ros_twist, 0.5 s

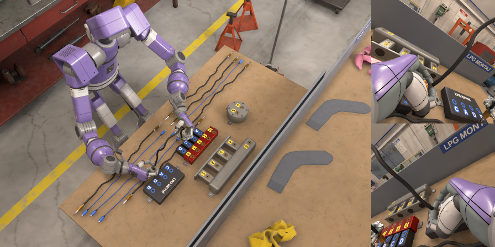R 603 -256 103, 23 89 -39, 97 -25 0, 0, tips 18 38 105, 19 55 107, 7 44 63, -10 42 56. L 603 -75 101, 24 -89 -39, -97 -26 0, 0, tips 18 -37 106, 19 -56 107, 6 -45 62, -11 -43 56. Base. Camera 1225 -733 1639, -36 41 -84, 77 63 -3

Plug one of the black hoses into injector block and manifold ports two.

right_twist: {linear: {x: 0.000, y: 0.000, z: 0.000}, angular: {x: 0.00, y: 0.00, z: 0.00}}
right_gripper: {position: 0.000}
right_thumb: {thumb_x: 0.000, thumb_y: 0.000, thumb_z: 0.000}
right_index: {index_x: 0.000, index_y: 0.000, index_z: 0.000}
right_middle: {middle_x: 0.000, middle_y: 0.000, middle_z: 0.000}
right_ring: {ring_x: 0.000, ring_y: 0.000, ring_z: 0.000}
left_twist: {linear: {x: 0.000, y: 0.000, z: 0.001}, angular: {x: 0.00, y: 0.00, z: 0.00}}
left_gripper: {position: 0.000}
left_thumb: {thumb_x: 0.000, thumb_y: 0.000, thumb_z: 0.000}
left_index: {index_x: 0.000, index_y: 0.000, index_z: 0.000}
left_middle: {middle_x: 0.000, middle_y: 0.000, middle_z: 0.000}
left_ring: {ring_x: 0.000, ring_y: 0.000, ring_z: 0.000}
cmd_vel: {linear: {x: 0.169, y: 0.097}, angular: {z: 0.004}}
